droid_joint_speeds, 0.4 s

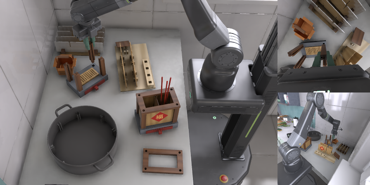R joints 3 43 74 0 63 43, 610 -92 962, -1 1 -100, -72 -70 0, 17. Torso joints 469. Camera 393 872 1893, 0 -61 -79, -100 -2 1

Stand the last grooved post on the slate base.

[0.00, 0.05, 0.03, 0.00, -0.07, 0.00, 1.00, 0.000]
